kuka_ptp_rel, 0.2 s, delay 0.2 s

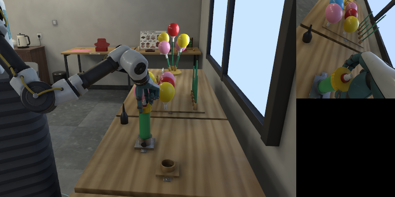R joints 23 29 94 52 -86 -34, 516 -325 177, 0 0 -100, 75 66 0, 54, tips 15 12 124, 24 82 125, 6 81 125, -10 40 66, -21 40 59. Torso joints 427. Base. Camera 176 -1103 524, 39 85 -35, 91 -42 -2

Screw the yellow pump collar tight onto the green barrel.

PTP_REL {A1 -1.53, A2 -2.13, A3 2.30, A4 -7.76, A5 1.08, A6 9.26}
GRIP(34.7)
SET_thumb({thumb_x 3.4, thumb_y 31.4, thumb_z -10.0})
SET_index({index_x -1.2, index_y -16.3, index_z -3.0})
SET_middle({middle_x -0.9, middle_y -14.1, middle_z -4.7})
SET_ring({ring_x 0.0, ring_y 0.1, ring_z -3.0})
SET_little({little_x -0.3, little_y 0.0, little_z -2.1})
